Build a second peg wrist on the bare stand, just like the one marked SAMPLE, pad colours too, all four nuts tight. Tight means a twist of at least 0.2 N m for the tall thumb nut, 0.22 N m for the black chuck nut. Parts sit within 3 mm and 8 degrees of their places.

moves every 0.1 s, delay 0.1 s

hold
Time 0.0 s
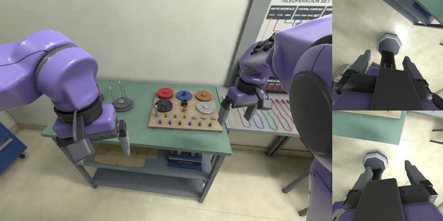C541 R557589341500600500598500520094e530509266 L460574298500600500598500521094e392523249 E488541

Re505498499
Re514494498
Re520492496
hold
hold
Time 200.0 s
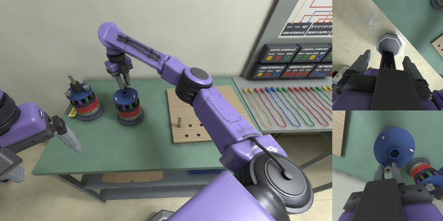C549 R448604382500600500421500439024e517567337 L436571281500600500583500556094e392520210 E466549

R501500501500567500500e504493500
R501500501500568500500
R501500501500568500500
R501500501500568500500e502492500
R502500501500568500500
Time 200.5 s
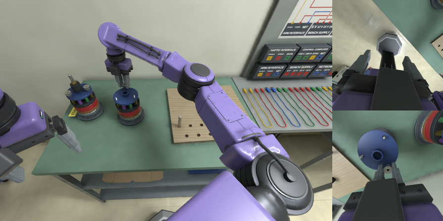C549 R448605382500600500404500526024e518564337 L436572281500600500583500556094e392520210 E466549

R502499501500568499500
R502499500500567499500e502491498
R503499500500567499500
R503499500500567499500
R503499500500568499500e500492498
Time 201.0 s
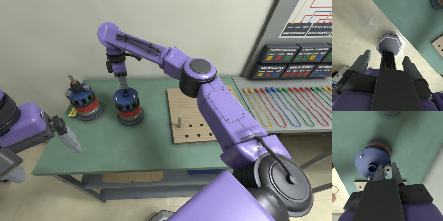C549 R448605382499600500483500598024e519560336 L436572281500600500583500556094e392520209 E466549

R503499499500568499500
R503499499499568500500
R503499499499568500500e499491498
R503499498499565500500
R502499498500552499500
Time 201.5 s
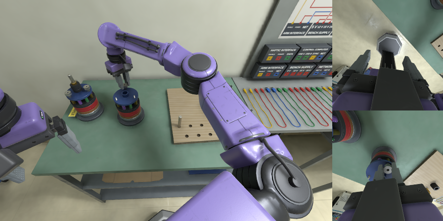C549 R448605383499600500569500573024e518556335 L436572281500600500583500556094e392520209 E466549

R502499498500538499500
R502499498500527499500
R501499500500494500500
hold
hold
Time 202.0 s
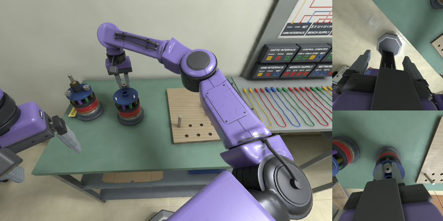C549 R448605382500600500595500533024e518553335 L436572281500600500583500556094e392520210 E466549

hold
hold
R500499501500514501500
R500499501500530501500e501498500
R500499501500543500500
R501499500500546500500
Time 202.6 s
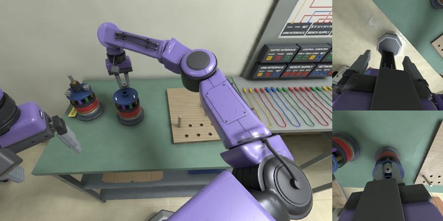C549 R448605383499600500597501526024e518553335 L436572281500600500583500556094e392520210 E466549

R501499500500547500500
R500499500500547500500e498494497
R500499500500547500500
R500499500500547500500
R500499499500546501500
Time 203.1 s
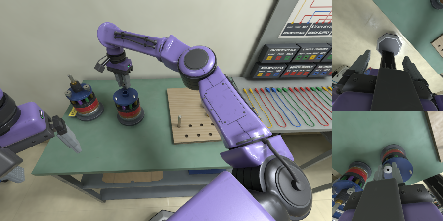C549 R448605383500600500593500463025e517551334 L436572281500600500583500556094e392520210 E466549

R500499499500546501500e499494499
R500499500500546500500
R501499500500545500500
R501499500500536500500
R500499500500523501500
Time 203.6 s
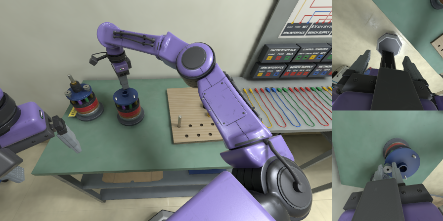C549 R448605383500600500548500412025e516548332 L436572281500600500583500556094e392520210 E466549

R500500500500511500500
hold
R500500500
hold
hold
R500500500500500500510
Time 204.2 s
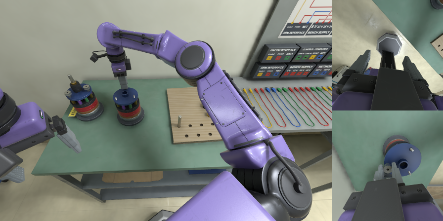C549 R448605383500600500522501402024e515547332 L436572281500600500583500556094e392520210 E466549

R500500500500500500508
hold
hold
R501494499
R502484499
R513481498500495500500e517489502
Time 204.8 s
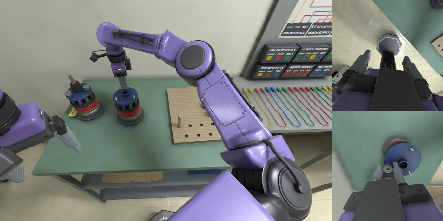C549 R448604383500600500522500402032e515547331 L436572281500600500583500556094e392520210 E466549

R532487494500487500500e541484508
R550498491500476500506e564484513
R559506488500468500500e573489511
R562511487499463500500e573499509
R561514487499461500500e570507505
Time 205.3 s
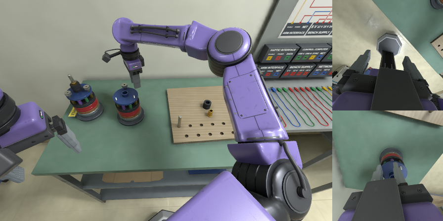C549 R465601379499600501549501413032e533541334 L436572281500600500583500556094e392520209 E466549

R561515487499460499500e568515502
R561516487500460499500
R562516487500460499500
R562517488500460499500
R561517488499460499500
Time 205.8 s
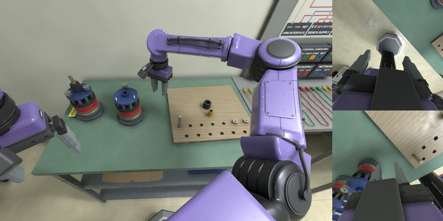C549 R492607374499600501590502456038e564546335 L436572281500600500583500556094e392520209 E466549

R561518487499460499500
R561517487499460499500
R561518487500460499500
R561518488500460499500
R561518488500460499500
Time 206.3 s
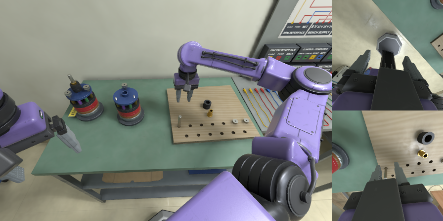C549 R518615368498600501599502515038e589560326 L436572281500600500583500556094e392520210 E466549

R561518487499460498500
R561517487500460498500
R562517487500460499500e527541456
R562517488500460499500e523541453
R563517487499460499500
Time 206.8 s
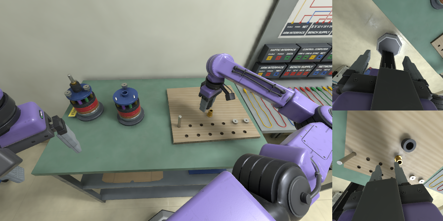C549 R545622363498600501573501569038e605580308 L436572281500600500583500556094e392520209 E466549

R562517488500460498500
R561516488500461498500
R558514488500463499500
R551511489500471499500
R540509491499482499500
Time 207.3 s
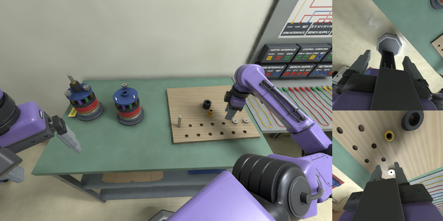C549 R568628358499600501528500596038e610596288 L436571281500600500583500556094e392520210 E466549

R526506495
R513503498
R505501500500500499500
R501500500
hold
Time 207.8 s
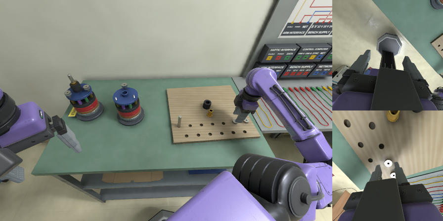C549 R580631356499600500512500599038e610601282 L436571281500600500583500556094e392520209 E466549

hold
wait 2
R500509500
R501519501e497507496
R501525501e496510494
R501524500
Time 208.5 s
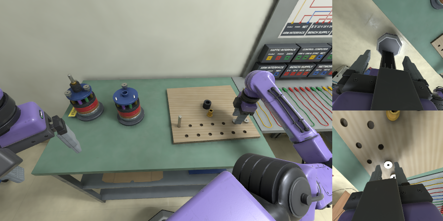C549 R580633356500600500512500599038e609602281 L436572281500600500583500556094e392520210 E466549

R500515500
hold
R500501500
hold
R500500500500499500478
hold
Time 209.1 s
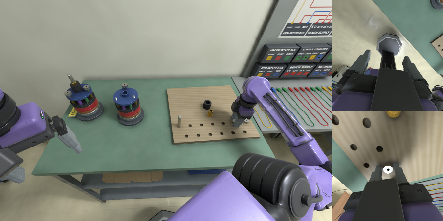C549 R580640356500600500512500599038e608605280 L436572281500600500583500556094e392520210 E466549

hold
hold
R500494500
R500484500
R491478500500499500500
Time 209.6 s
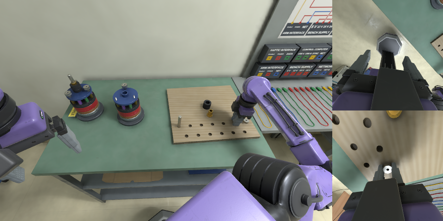C549 R580639356500600500511500599024e608605280 L436572281500600500583500556094e392520210 E466549

R475478501500496500500
R457479502500491500500e503481525
R445478503500485500500e500479534
R438477503500481500500e496476541
R436476503500479500500
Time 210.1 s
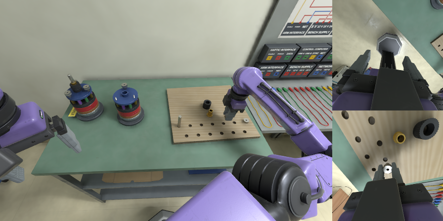C549 R565629357500600500499500600024e610597288 L436571281500600500583500556094e392520210 E466549

R436475503500478501500
R436475504500478501500
R436475504500478501500
R435475504500478501500
R435475504500478501500
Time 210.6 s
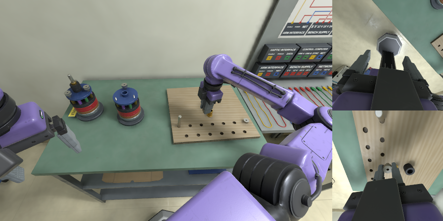C549 R540620359501600500470501595024e605581308 L436572281500600500583500556094e392520210 E466549

R435476503501478501500
R435477503501479501500
R434478504501479501500
R434478504500478502500
R433478504500478502500
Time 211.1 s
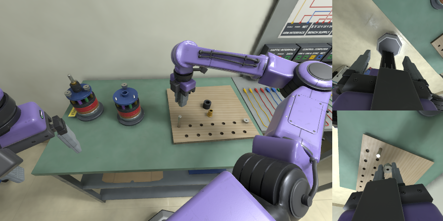C549 R509609360502600500438501579024e588556326 L436572281500600500583500556094e392520210 E466549

R434479504500478502500
R433480504501478501500e440479517
R433482504501478501500e439486514
R432484504501478501500
R432485504500478501500
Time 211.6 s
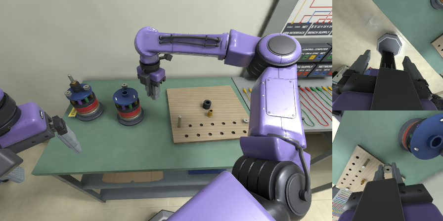C549 R483601362501600500418501557024e562544334 L436572281500600500583500556094e392520210 E466549

R432486504500478501500
R433489504500479502500
R435491504501480502500
R444494504501484502500e443510493
R457496503501490501500e454511492
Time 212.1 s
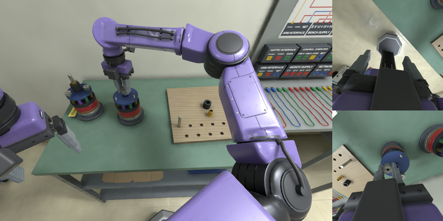C549 R451596363501600499403501525024e532542335 L436572281500600500583500556094e392520210 E466549

R473498502501495501500
R487499502
hold
hold
hold
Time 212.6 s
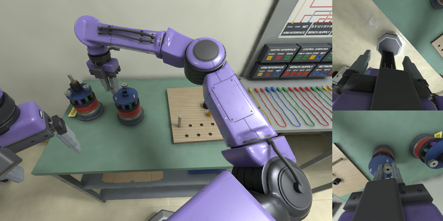C549 R441595364500600500402500519024e519545333 L436571281500600500583500556094e392520210 E466549

hold
hold
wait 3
R500508501
R501515501
R501519501
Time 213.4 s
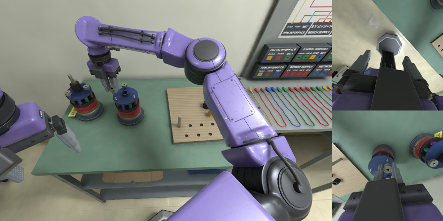C549 R442595364500600500402500519024e519545333 L436571281500600500583500556094e392520210 E466549

R501517501
R500514500
R500512500
hold
R500504500
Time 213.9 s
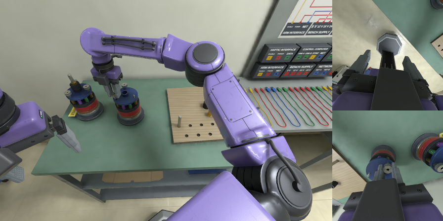C549 R442603364500600500402500519024e520548334 L436571281500600500583500556094e392520210 E466549

hold
hold
R500499501500513500500
R500499501500527500500
R500499500500546500500e498491496
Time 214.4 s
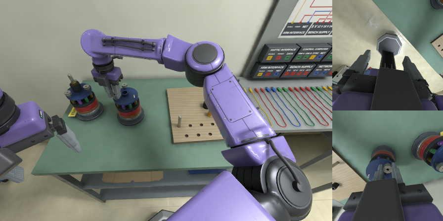C549 R442604364500600500403500526024e520548334 L436571281500600500583500556094e392520210 E466549

R500499500500560500500
R500499500500569500500
R500499500500572500500e495485492
R500499500500572500500
R500499501500572500500
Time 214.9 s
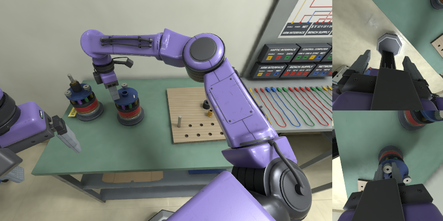C549 R442604364500600500464500593024e519543331 L436571281500600500583500556094e392520210 E466549

R500499501500572500500
R500499501500572500500e491487489
R500499501500572500500
R500499501500572500500
R500499501500572500500
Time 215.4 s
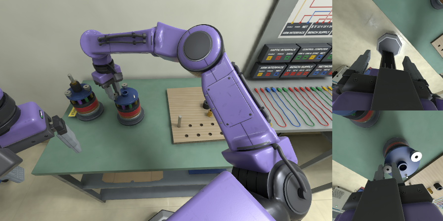C549 R442604364500600500558500582024e516536327 L436571281500600500583500556094e392520210 E466549

R500499501500572500500e489489487
R500499501500572500500
R500499501500572500500
R500499501500572500500
R500499501500570500500e488493486
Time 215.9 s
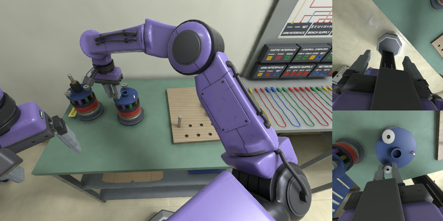C549 R442604364500600500597500475024e511531320 L436572281500600500583500556094e392520210 E466549

R500499501500560500500
R500499501500545500500
R500499501501520500500
R500499501501495500510
R500499501501465499507
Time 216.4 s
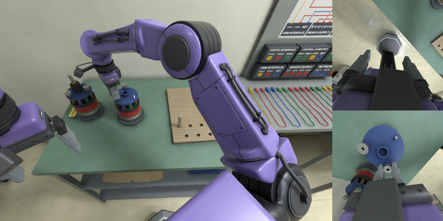C549 R442604364500600500558500418025e507529315 L436572281500600500583500556094e392520210 E466549

R500500500500444499500e510507513
R500501500500431499500
R501501500500428500500
R501500500500427500500
R501500499500428500500e512511516
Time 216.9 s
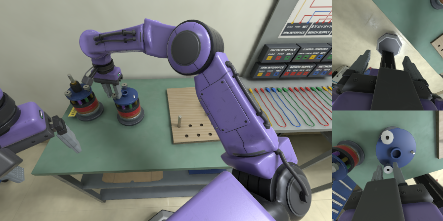C549 R442604365500600500598500482031e511531320 L436572281500600500583500556094e392520209 E466549

R500500500500428500500
R500500500500428500500
R500500500500427500500
R500500500500427500500e509514514
R500500499500428500500
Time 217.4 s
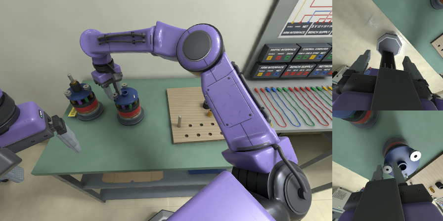C549 R442604364500600500551500586031e516536326 L436571281500600500583500556094e392520209 E466549

R500500500500428500500
R500500500500428500500e506516511
R500501500500427500500
R500500500500427500500
R500500500501427500500e505516509
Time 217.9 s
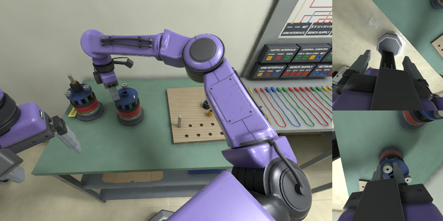C549 R442604364500600500446500584031e519543331 L436572281500600500583500556094e392520210 E466549

R500500500501428500500
R500500500500428500500
R500500500500428500500e503516506
R500500500500428500500
R500500500500427500500e503519506
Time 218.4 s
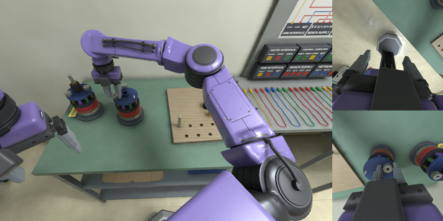C549 R442604364500600500400500501031e520550335 L436572281500600500583500556094e392520210 E466549

R500500500500427500500
R501501500500427500500
R501501500500430500500e501517504
R500500500500440500500
R500500500500454500500
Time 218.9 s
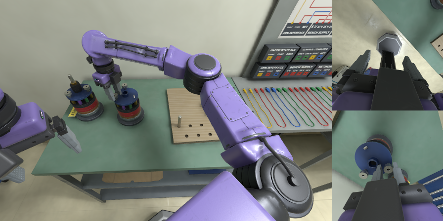C549 R442604364500600500464500407031e521557337 L436572281500600500583500556094e392520210 E466549

R500500500500473500500
hold
hold
hold
R500500500500512500482
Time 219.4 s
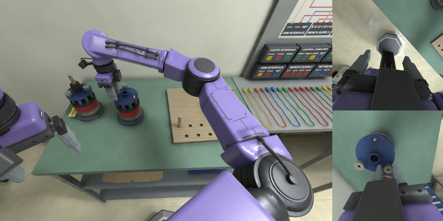C549 R442604364500600500496500400031e521560337 L436572281500600500583500556094e392520210 E466549

R500499500500526500500
R500499501500546500500e501491498
R500499501500559500500
R500499501500568500500
R500499501500571500500e500484496
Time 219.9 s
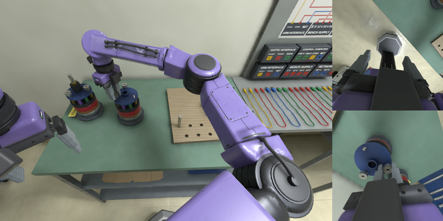C549 R442604364500600500444500417024e521557337 L436571281500600500583500556094e392520210 E466549

R500499501501571500500
R500499501501571500500
R500499501500571500500e498483494
R500499501500571500500
R501499501500571499500e496487494
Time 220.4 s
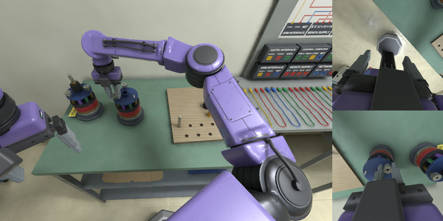C549 R442604364500600500400500499024e520550335 L436571281500600500583500556094e392520210 E466549

R501499501500571499500
R501499501500571499500
R501499501500571500500
R501499501500571500500e494485491
R501499501500571499500
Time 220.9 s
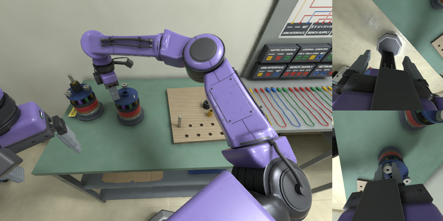C549 R442604364499600500461500592024e519543332 L436572281500600500583500556094e392520210 E466549

R501499501500571499500
R501498501500571499500e492486488
R501498500500571500500
R501498500500570500500
R501498500500570500500
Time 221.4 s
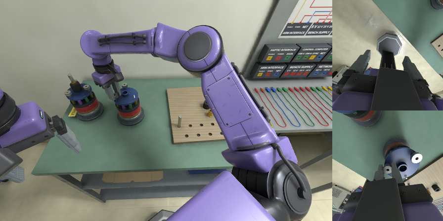C549 R442604364500600500555500584024e516537327 L436572281500600500583500556094e392520210 E466549

R501498500500570500500e490489487
R500498500500571500500
R500498500500571500500
R500498500500571500500
R500498500500568500500e489492486
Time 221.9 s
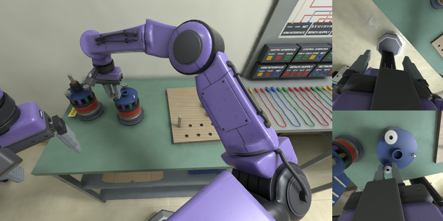C549 R442604364500600500598500481024e511532320 L436571281500600500583500556094e392520209 E466549

R500498500500558499500
R500498500500544499500
R500498500501519500500
R500498500501495500510
R500499500501466500508
